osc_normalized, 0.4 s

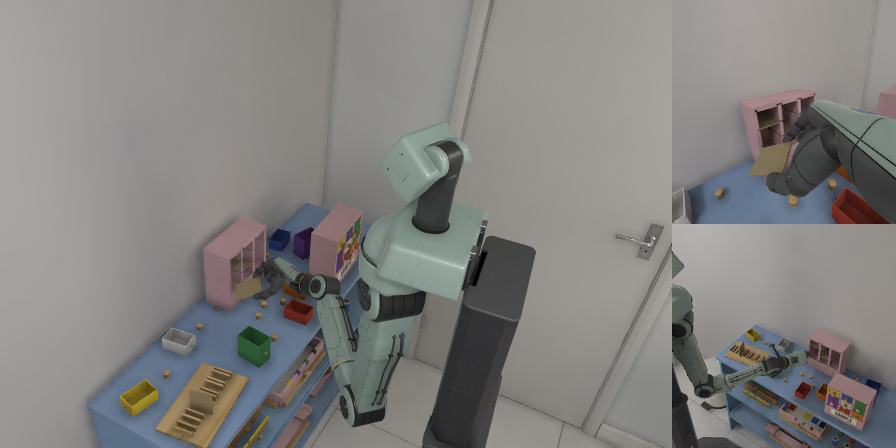R 558 -325 153, 69 22 -69, 51 -82 25, 36, tips 20 18 149, 19 94 150, 8 54 76, -14 51 68. Base. Camera -113 918 1375, 27 -77 -57, -92 -38 8

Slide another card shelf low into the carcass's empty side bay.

[-0.040, -0.342, -0.045, 0.233, -0.202, -0.306, 0.63, 0.000, 0.000, 0.000, 0.000, 0.000, 0.000, 0.000, 0.000, 0.000, 0.000, 0.000, 0.000, 0.000, 0.000, 0.000]
